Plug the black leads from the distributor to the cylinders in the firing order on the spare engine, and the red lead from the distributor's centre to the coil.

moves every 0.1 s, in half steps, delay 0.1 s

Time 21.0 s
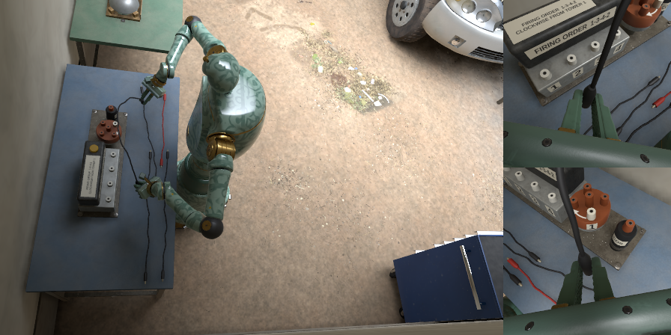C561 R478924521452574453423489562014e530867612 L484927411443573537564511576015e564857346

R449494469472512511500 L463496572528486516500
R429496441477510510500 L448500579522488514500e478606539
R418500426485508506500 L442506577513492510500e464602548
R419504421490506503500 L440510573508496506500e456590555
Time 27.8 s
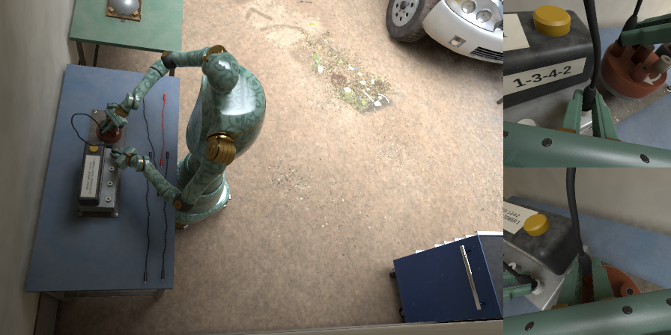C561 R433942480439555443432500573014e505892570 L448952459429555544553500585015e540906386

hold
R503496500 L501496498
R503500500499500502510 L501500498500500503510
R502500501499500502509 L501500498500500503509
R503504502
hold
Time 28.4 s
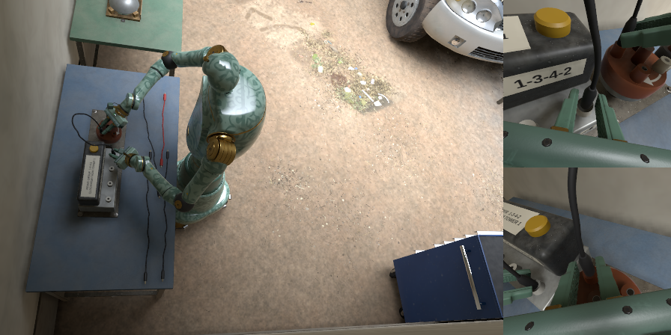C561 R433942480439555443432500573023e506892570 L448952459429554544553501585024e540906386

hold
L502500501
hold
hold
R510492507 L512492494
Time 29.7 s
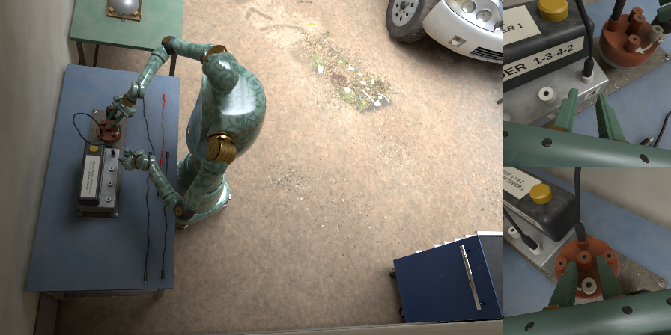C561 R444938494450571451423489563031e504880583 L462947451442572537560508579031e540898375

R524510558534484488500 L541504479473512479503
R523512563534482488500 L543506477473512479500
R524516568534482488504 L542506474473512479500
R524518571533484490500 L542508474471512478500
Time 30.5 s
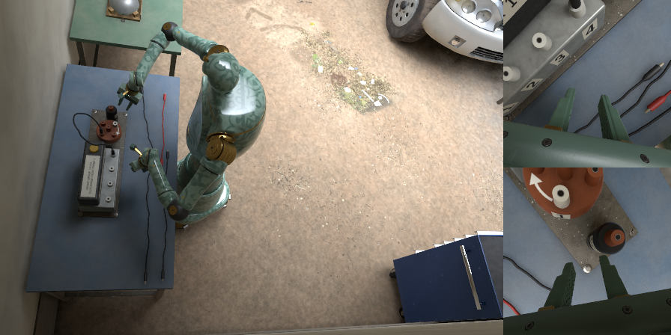C561 R455945523472595483408478533035e502865591 L480950440472595511578516561034e533891371

R521524581533484490500e501482508 L546516472471512478500
R521524581533486490500 L548516473473512479500
R520524580533486490500 L546516472473512479500
R521526579533484490500 L545518474473512479500
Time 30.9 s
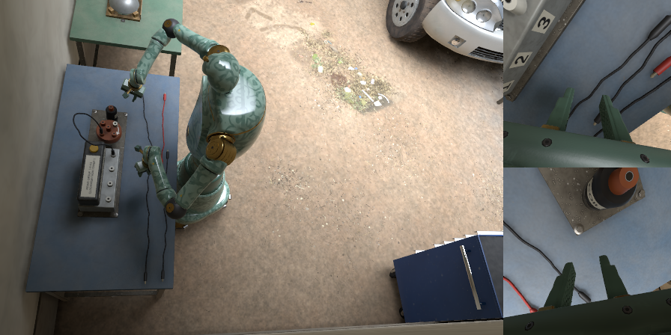C561 R460950541480598504403480516035e503861593 L490953434487599493585515550037e530890373

R521526579533484490500 L542518474473512479500
R519526577533484490500 L541518476473512479500
R517526573533484490500 L541520476473512479500
R515526569533484490500 L539522475473512479500
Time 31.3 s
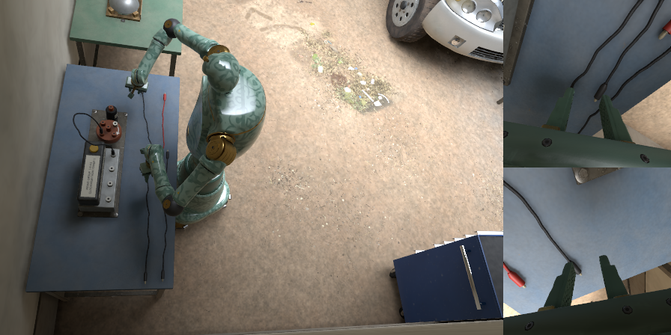C561 R464956558486596526401486499035e504862594 L499957429500596473592511539037e527891376

R516528565533486490500 L535522477473512479500
R514526561533486490500 L533520480474510481500
R512524554529486492500 L529520482476510482500
R511522546520490493500 L524520485482508487500
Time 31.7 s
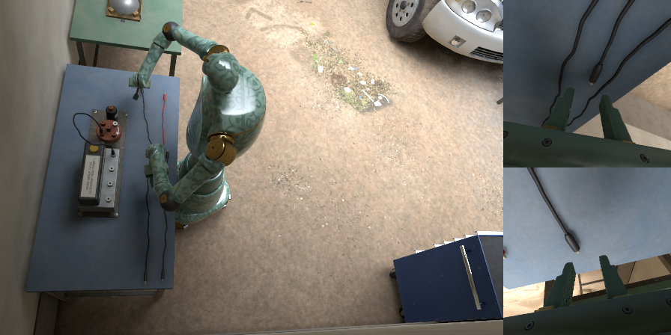C561 R467962572489588547401496485035e503865592 L507962424511588454596504529037e524893381

R509518532514494495500 L518516489489504492500
R505508516 L512510494
hold
R500500500500500500500
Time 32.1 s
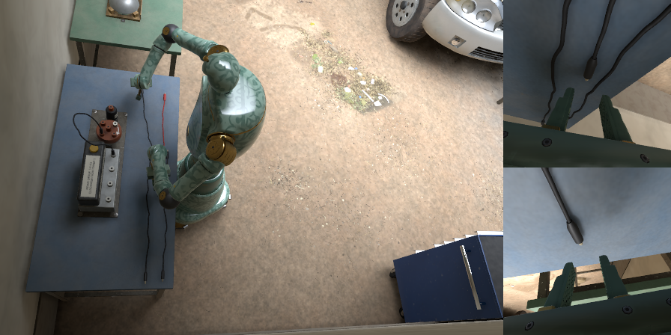C561 R469965578489584554402500481035e503868591 L510965422514584447597500526037e523894385

R500500500 L500498500
L500500500500502500497
R506504499500498500500 L500506497
R508512496500496500490 L501512496500500500490
R510526497500492500500 L499522494500502500500
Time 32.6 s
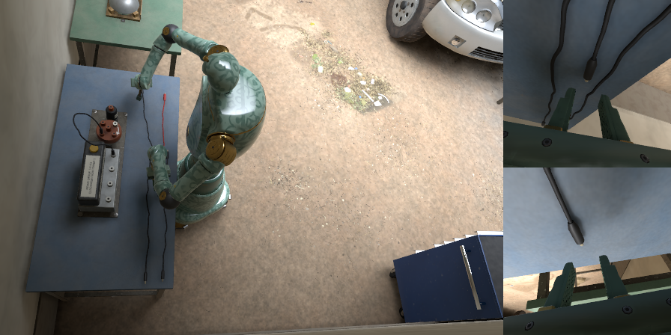C561 R469966578489584553402500480034e503868591 L510966421514584447597500525025e523895385

R510536497500490500500e497518488 L499532494
R508538499500492500500 L500536497500502500500
R503534500500494500500 L500534497
R503530500 L501530498
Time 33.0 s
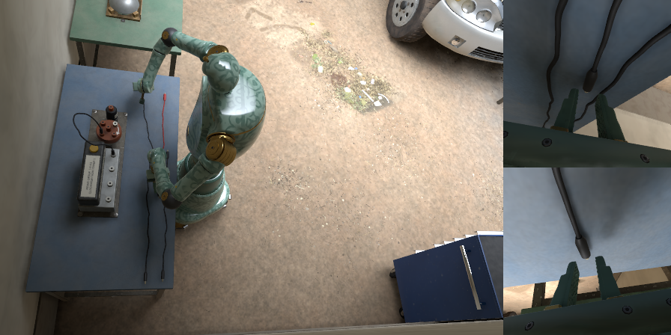C561 R471975578486584553404500474025e503873588 L510974420513584447597500524025e526899387

R503526500500500500497 L501526498500502500497
R501522498 L501520498
R500516500 L500516500
R500508500 L500508500
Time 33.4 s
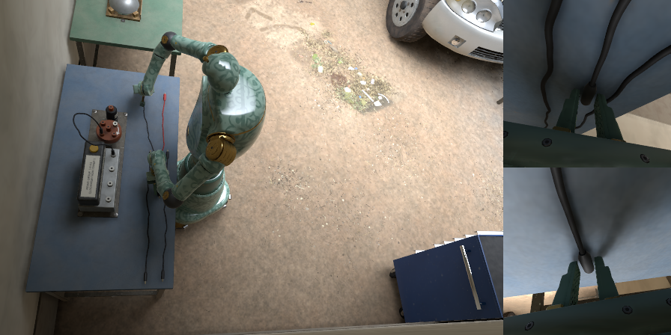C561 R471980578486584553403500474022e503876586 L510978420513584447597500523022e527900388

hold
hold
R502502501500500500478 L500500500500500500478
hold
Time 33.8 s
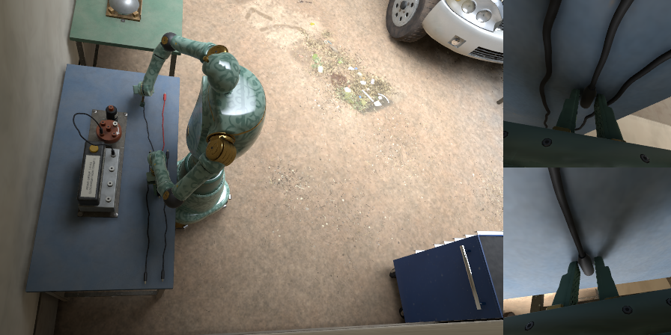C561 R471980578486584553403501474015e503876585 L510979420513584447597500523022e527901388

hold
hold
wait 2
R500486497493502502500 L499484502505496504500
R500468493486504502500 L498468503512494507500
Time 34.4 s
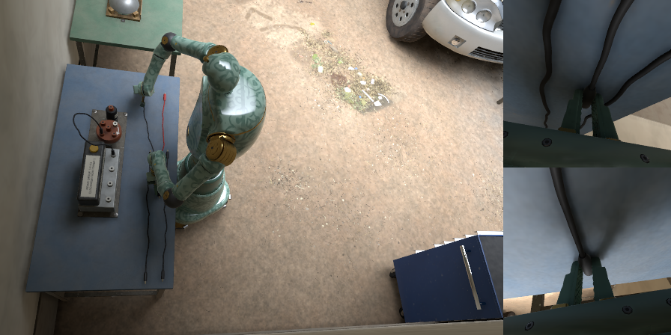C561 R471980577486584553403500474014e503877585 L510979420513584447597500524015e527901388

R502444487479506501500 L496448502519492512500
R506426479473510502500 L494432501521490516500
R507418470468512503500 L490424500524488518500
R507418465465512503500 L484424498527486521500
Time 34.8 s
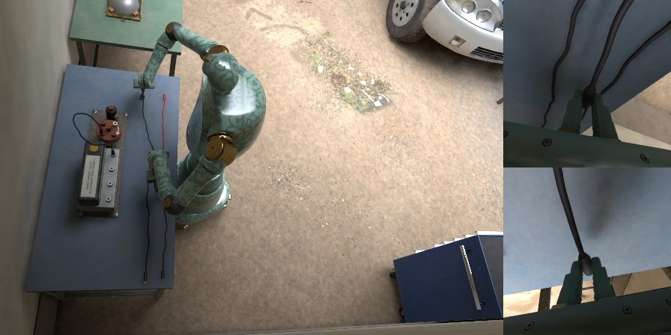C561 R472967574487592538402494480014e507868595 L508966421507592461595506531015e529895379

R509424459465512503500 L482430497527486521500
R509428452465512503500e531458536 L482434494528486519500
R508434446465512503500 L477438490530486520500
R510440440466512502500 L474444491529488522500
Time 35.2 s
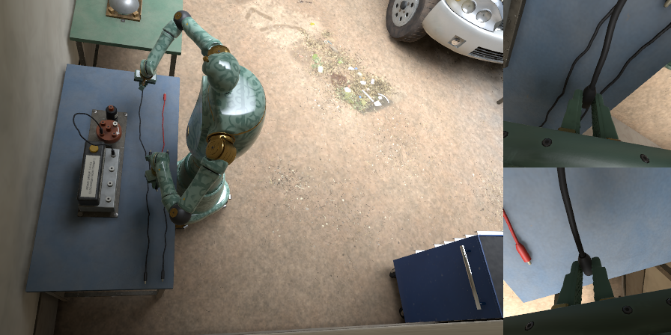C561 R473950564486598514401487492014e515857606 L504951419496598481590512542015e535885365

R513444437463512502500 L473448492529488522500
R512448434463512502500 L472452491529488522500
R513454430465512503500 L470456490527488521500
R514458428465512503500 L468462489527486521500
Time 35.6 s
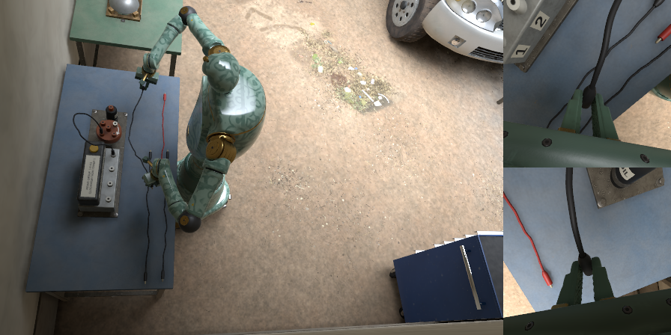C561 R476938550484598490401484505014e520853610 L498940417480598501583516554015e544874355

R514464428465512503500 L470466487529486522500
R512468428465512503500 L471468488529488522500
R510472430464512505500 L471470488529488522500
R511474433464512505500 L472476487530488520500
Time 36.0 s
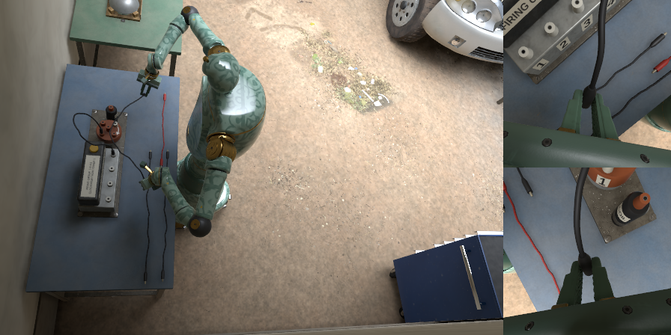C561 R478930534479592466403485519014e523853612 L492933414464592519574515565015e554864349

R509478439465512503500 L476480485530488520500
R506482442465512503500 L479480481529486522500
R500484447464512505500 L479484481529486522500
R495486454464512505500 L480488483530486520500
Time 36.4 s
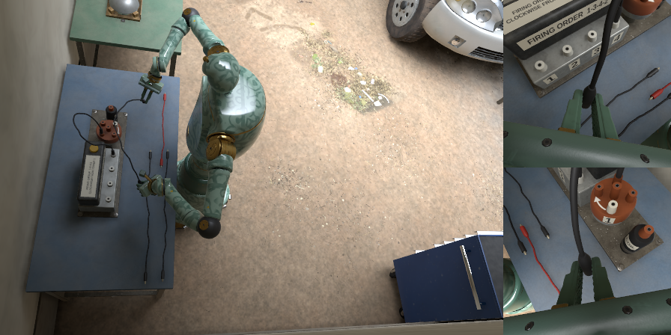C561 R479925520471577443406489533014e525857612 L485928410446577534564510576015e563854346

R477490460465510503500 L475490486530486520500
R455494466465510503500 L468492493527488521500
R427496470472510504500e467514477 L455498503522492517500
R405500473480508503500 L443506512518494513500
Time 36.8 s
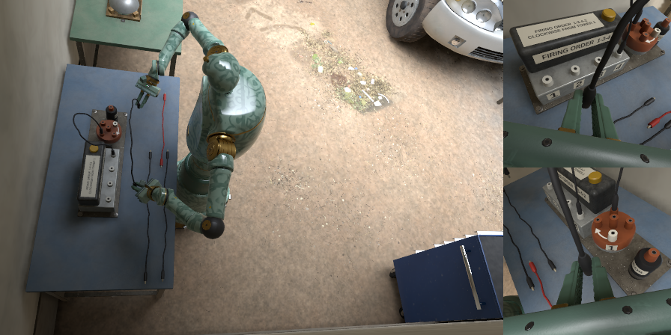C561 R473924513465562430409496542014e524861611 L480927408434562542556503583015e565853346

R393506472487504500500 L435514516511494508500
R396510469492502501500 L433520519505496504500
R398514465 L431528525502498501500
R399520464502502501500e400432384 L430538530
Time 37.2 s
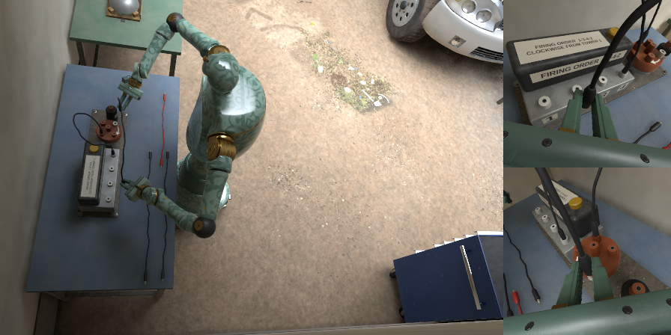C561 R451926505463554425410500544014e507856599 L465931412430555544553500585015e558865349

R412526461503502502500e436486402 L433550529
R439536458e462526424 L443556529
R465534471e480532450 L463548522
R485528484e492530474 L482536511
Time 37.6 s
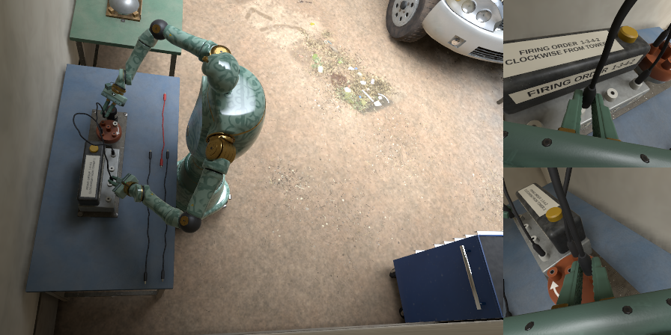C561 R434933496462555425410499544014e490850577 L452942419430555545553500585015e545877356

R496516492e499522492 L496518502
Re502510501 L500504500
hold
hold
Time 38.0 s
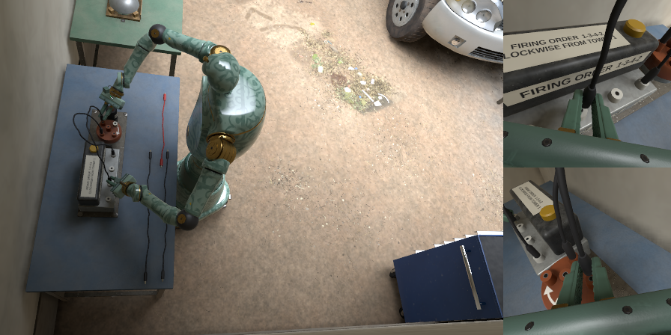C561 R433936495462555426411499545014e489854573 L450946420430556544553500585015e543881359

R502500501
hold
hold
hold
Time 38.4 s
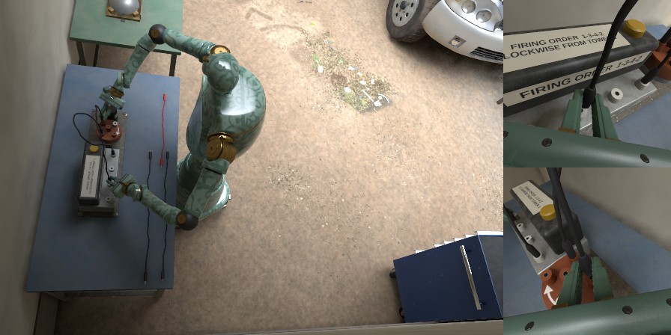C561 R433936495462555426411499545014e489854573 L450946420430556544553500585015e542881359

R502498501
hold
hold
hold
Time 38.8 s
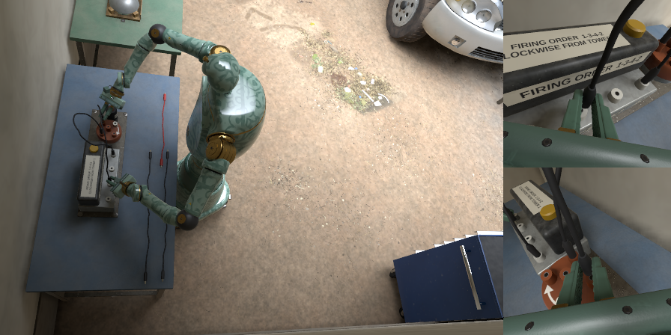C561 R433936495462555426411499545014e489854574 L450946420430556544553500585015e543881359

hold
hold
hold
hold
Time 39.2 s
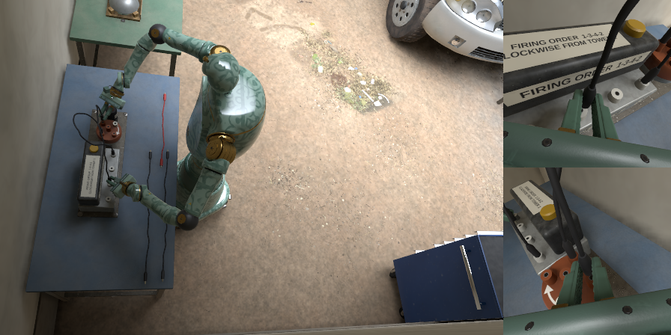C561 R433936495462555426411499545014e489854574 L450946420430556544553500585015e543881359

hold
hold
R500504500 L501504498500500503500
R500510500 L501508496
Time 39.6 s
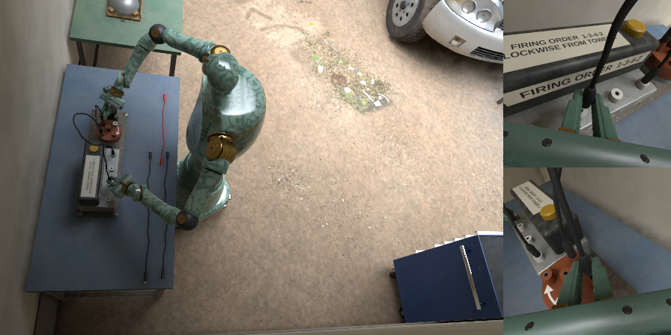C561 R433936495462555426411499545014e489854574 L450946420429555544553500585015e543881359

R501514498 L500510497500500503500
R501516498498500499500 L500512500500498503500
R501516498e502518497 L500514500500498503500
R500516500e502518497 L501516498
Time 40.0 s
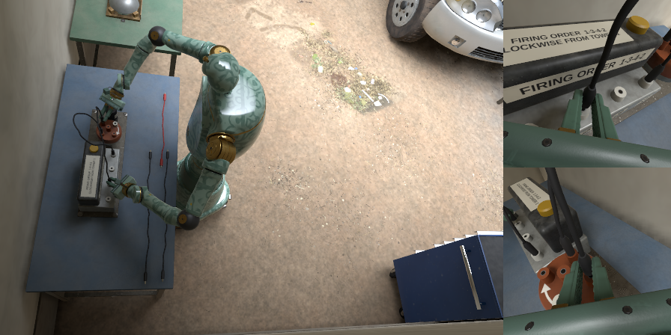C561 R433940495462555425411500545014e489857572 L450949419428554544552501585015e544884361

R500512503e503514500 L503514500
R502514501e501510496 L500510500
Re499506494 L500510500
hold
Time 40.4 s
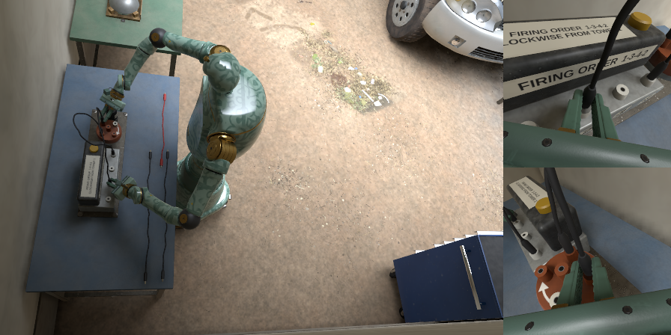C561 R433941495462554425411499545014e490859572 L450950419427553544552501585015e545885362

hold
hold
R501512498 L500510500
R501520498 L500518500
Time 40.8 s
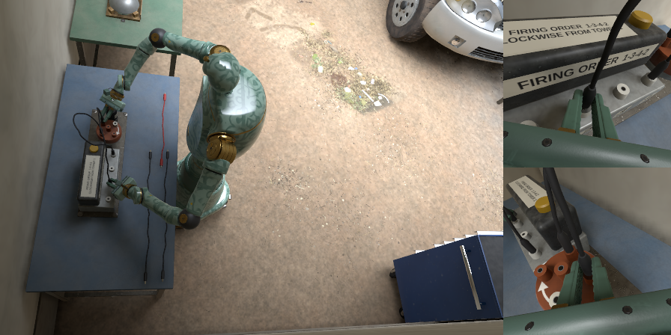C561 R433941495462554425411499545014e490859572 L450951419427553544552501585015e545886362

R501524498 L500522500
R501530498 L500526500
R501534498 L500532500
R501538498 L500534500
